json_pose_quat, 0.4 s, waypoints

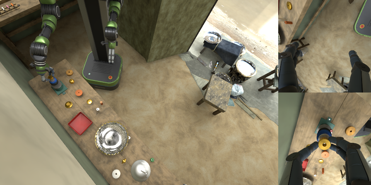R 614 -145 189, 0 0 -100, -100 7 0, 25, tips 0 -23 144, 12 18 146, -12 19 146. L 329 246 157, 43 4 -90, -90 -9 -43, 126, tips 0 75 145, 12 -74 147, -12 -74 147. Base. Camera 1081 479 1226, -41 2 -91, -14 99 9
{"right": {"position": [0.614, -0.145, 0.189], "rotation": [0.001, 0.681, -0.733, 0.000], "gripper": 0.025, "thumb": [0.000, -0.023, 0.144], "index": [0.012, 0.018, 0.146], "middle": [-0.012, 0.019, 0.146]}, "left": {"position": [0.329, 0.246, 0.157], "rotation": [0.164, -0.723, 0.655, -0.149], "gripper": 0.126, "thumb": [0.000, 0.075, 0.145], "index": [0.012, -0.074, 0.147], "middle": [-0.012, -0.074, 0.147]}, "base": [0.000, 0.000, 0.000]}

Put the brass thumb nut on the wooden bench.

{"right": {"position": [0.610, -0.169, 0.219], "rotation": [0.001, 0.664, -0.748, 0.000], "gripper": 0.009, "thumb": [0.000, -0.008, 0.139], "index": [0.012, 0.007, 0.142], "middle": [-0.012, 0.006, 0.141]}}
